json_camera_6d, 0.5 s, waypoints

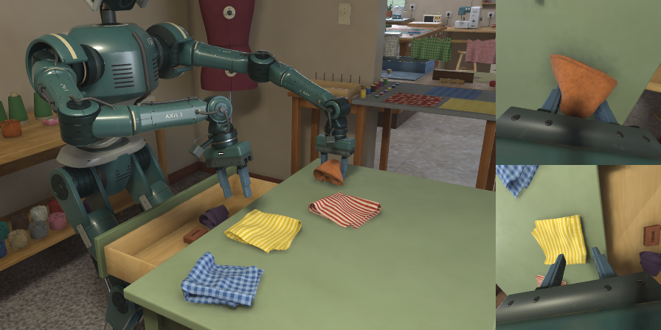R -26 66 1158, 23 95 23, -80 5 59, 50. L 264 29 1469, 1 94 35, -83 -19 52, 50. Base. Camera 1362, -2 -94 -35
{"right": {"position": [-0.026, 0.066, 1.158], "rotation": [-0.550, 0.320, -0.772, -0.802, 0.055, 0.594], "gripper": 0.050}, "left": {"position": [0.264, 0.029, 1.469], "rotation": [-0.553, 0.298, -0.778, -0.833, -0.190, 0.519], "gripper": 0.050}, "base": [0.000, 0.000, 0.000]}

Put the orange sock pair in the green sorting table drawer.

{"right": {"position": [-0.026, 0.066, 1.158], "rotation": [-0.550, 0.320, -0.772, -0.802, 0.055, 0.594], "gripper": 0.050}, "left": {"position": [0.264, 0.029, 1.469], "rotation": [-0.553, 0.299, -0.778, -0.833, -0.190, 0.519], "gripper": 0.045}, "base": [0.000, 0.000, 0.000]}
